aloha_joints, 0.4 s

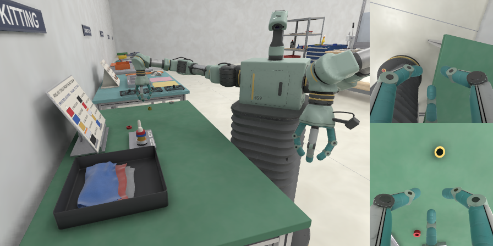R joints 84 111 -74 66 -137 126 -6, 108 -785 109, 0 0 -100, -10 99 0, 44, tips 0 -30 147, 26 15 146, -26 15 146. L joints 131 42 -127 117 -98 79 42, 467 220 140, 17 0 -99, 99 0 17, 38, tips 0 27 146, 23 -13 146, -23 -13 146. Torso joints 312. Base. Camera 1137 245 481, -77 -53 -37, -55 83 -5
[2.280, 0.729, -2.219, 2.034, -1.712, 1.382, 0.731, 0.26, 0.000, 0.027, 0.146, 0.023, -0.013, 0.146, -0.023, -0.013, 0.146, 1.473, 1.943, -1.283, 1.147, -2.392, 2.196, -0.102, 0.31, 0.000, -0.030, 0.147, 0.026, 0.015, 0.146, -0.026, 0.015, 0.146, 0.312, 0.000, 0.000, 0.000]

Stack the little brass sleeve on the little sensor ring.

[2.280, 0.729, -2.219, 2.033, -1.712, 1.382, 0.730, 0.26, 0.000, 0.028, 0.146, 0.023, -0.013, 0.146, -0.024, -0.013, 0.146, 1.493, 1.997, -1.357, 1.044, -2.337, 2.116, -0.180, 0.31, 0.000, -0.030, 0.146, 0.026, 0.015, 0.146, -0.026, 0.015, 0.146, 0.312, 0.000, 0.000, 0.000]
